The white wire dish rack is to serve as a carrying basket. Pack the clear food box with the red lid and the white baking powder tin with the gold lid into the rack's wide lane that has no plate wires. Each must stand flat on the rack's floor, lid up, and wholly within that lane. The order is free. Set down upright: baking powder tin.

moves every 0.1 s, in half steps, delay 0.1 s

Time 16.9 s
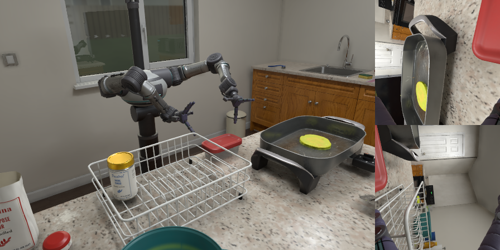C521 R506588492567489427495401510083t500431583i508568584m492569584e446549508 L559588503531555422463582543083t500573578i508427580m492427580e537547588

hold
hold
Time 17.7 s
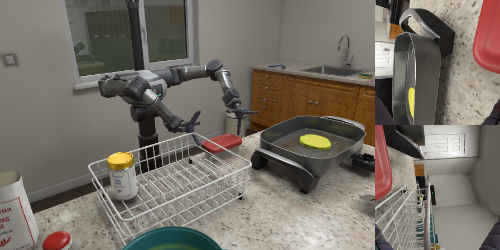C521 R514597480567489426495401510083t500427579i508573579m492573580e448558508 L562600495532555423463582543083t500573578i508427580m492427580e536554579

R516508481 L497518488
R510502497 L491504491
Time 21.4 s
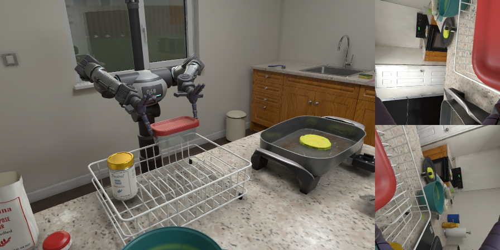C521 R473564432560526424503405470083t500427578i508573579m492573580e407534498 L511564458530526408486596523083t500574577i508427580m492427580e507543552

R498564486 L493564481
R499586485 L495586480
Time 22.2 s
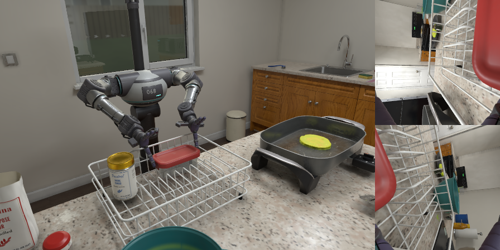C521 R473592428560526424503405470083t500427578i508573579m492573580e407555490 L511592454530526408486596523083t500574577i508427580m492427580e505562546

hold
hold
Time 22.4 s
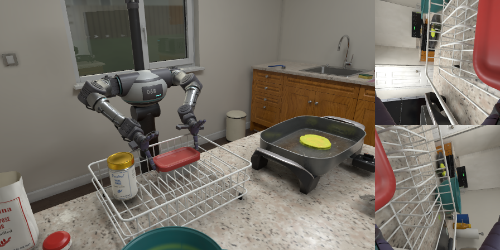C521 R473594428560526424503405470083t500427578i508573579m492573580e408557490 L511594454530526408486596523083t500574577i508427579m492427579e504564546

R504500503
L498500501
R497498499 L504500505
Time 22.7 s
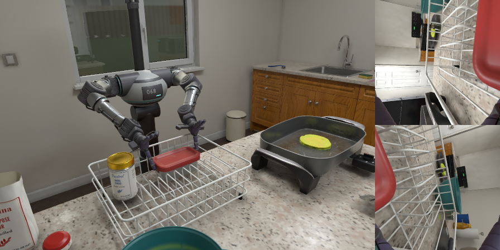C521 R473594428560526424503405470083t500427579i508573579m492573580e408557490 L511594454530526408486596523083t500574577i508427579m492427580e504564546

R489494496 L509496509e519498507
R485474501 L504474513t500501498
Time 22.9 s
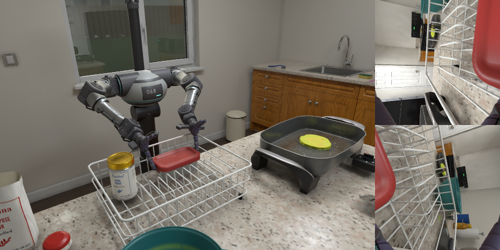C521 R473594428560526424503405469083t500427579i508573579m492573580e407558490 L512594455530526408486596523083t500574577i508427579m492427579e505564546

R485450510e474466506 L498450519t500500501
R482434522 L489434528
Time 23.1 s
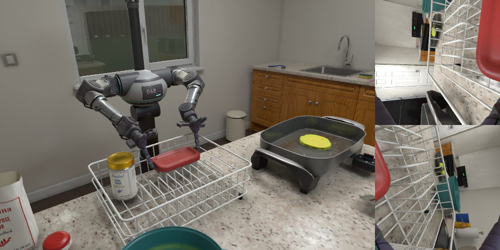C521 R471591428560526424502405469083t500427579i508573579m492573580e406556490 L512591456530526408485596523083t500573578i508427579m492427579e507562547

R473428531 L484428536
R465428539 L478428546
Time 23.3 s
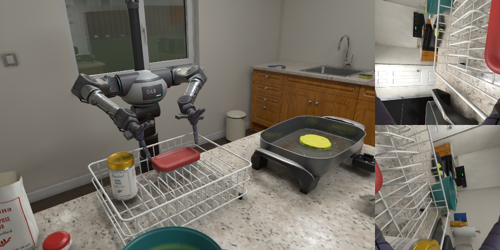C521 R469583431560526424502405469083t500427579i508573579m492573580e402551491 L510583459530526408485596522083t500573579i508427579m492427580e510556549

R460432546 L473432555
R452444556 L468446567e525446539
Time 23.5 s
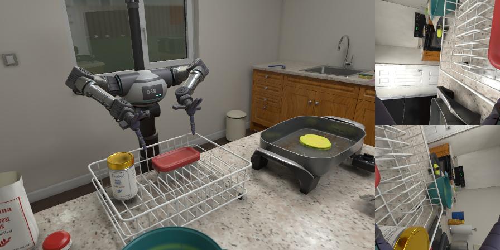C521 R465576435560526424502405469083t500427579i508573579m492573580e397544494 L508576465530526408485596522083t500573578i508427579m492427580e512548553

R447460561 L464460573
R449470560 L465470570
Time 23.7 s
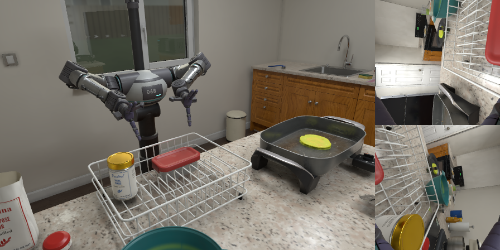C521 R459570441560526424502405469083t500427579i508573579m492573580e390539497 L504570472530526408485596522083t500573578i508427579m492427579e515542557

R456478552 L469478561
R475488532 L481488538
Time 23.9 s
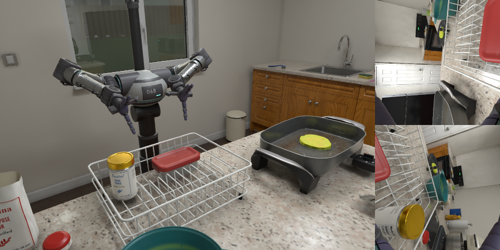C521 R454568447560526424502405469083t500427579i508573579m492573580e383537501 L500567479530526408485596522083t500573578i508427579m492427579e517538561

R492496511
hold
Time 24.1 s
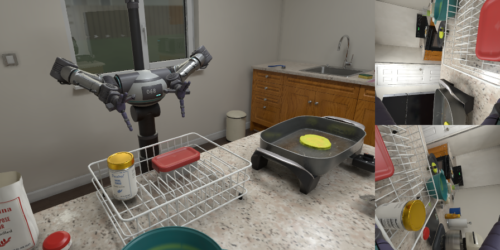C521 R452567450560526424502405469083t500427579i508573579m492573580e379536504 L499566483530526408485596522083t500573578i508427579m492427579e517535563

hold
hold
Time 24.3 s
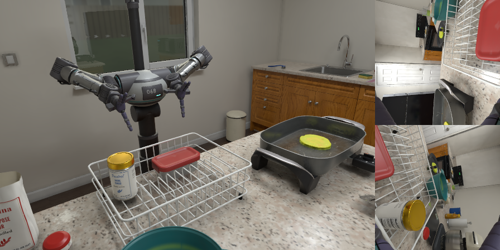C521 R452567450560526424502405469083t500427579i508573579m492573580e379536504 L499567482530526408485596522083t500573578i508427579m492427579e517535563

hold
hold
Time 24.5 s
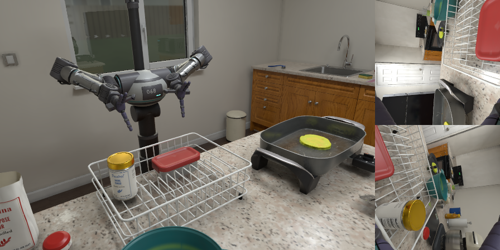C521 R452567450560526424502405469083t500427579i508573579m492573580e379536504 L499567482530526408485596522083t500573578i508427579m492427579e517535563

hold
hold
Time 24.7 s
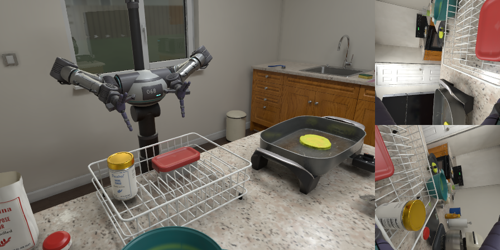C521 R452567450560526424502405469083t500427579i508573579m492573580e379536504 L499567482530526408485596522083t500573578i508427579m492427580e517535563

hold
hold
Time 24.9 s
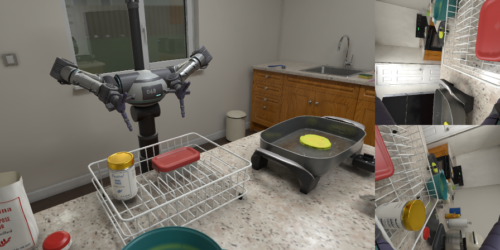C521 R452567450560526424502405469083t500427579i508573579m492573580e379536504 L499567482530526408485596522083t500573578i508427580m492427580e517535563

hold
hold
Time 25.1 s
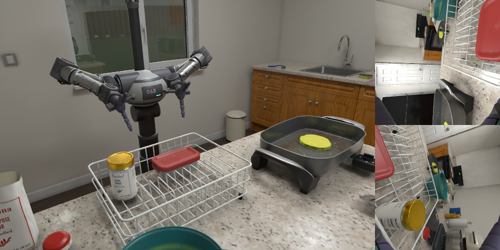C521 R452567450560526424502405469083t500427579i508573579m492573580e379536504 L499567482530526408485596522083t500573578i508427579m492427579e517535563

done
